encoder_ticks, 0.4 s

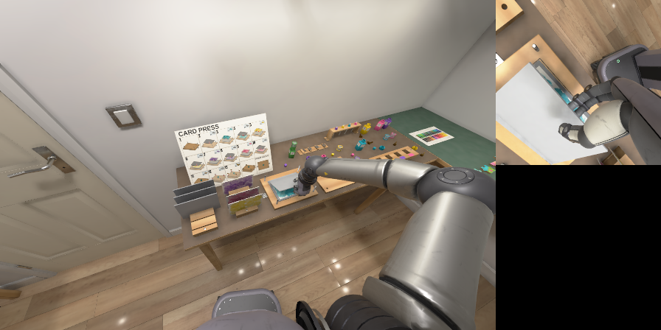R joints 115 53 35 98 99 46 22, 521 -254 895, 69 19 -69, -67 -17 -72, 18, tips 13 24 104, 20 55 105, 6 55 105, -8 34 55. Torso joints 825. Base. Head -5 49. Camera 129 -9 1496, 66 -6 -75, -9 -100 0
3351,2649,2451,3165,3172,2569,2295,18,13,24,104,20,55,105,6,55,105,-8,34,55,825,0,0,2048,1991,2602

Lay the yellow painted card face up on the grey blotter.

3248,2555,2472,3039,3278,2665,2218,18,12,25,104,20,55,105,6,55,105,-8,33,54,825,0,0,2048,1991,2602
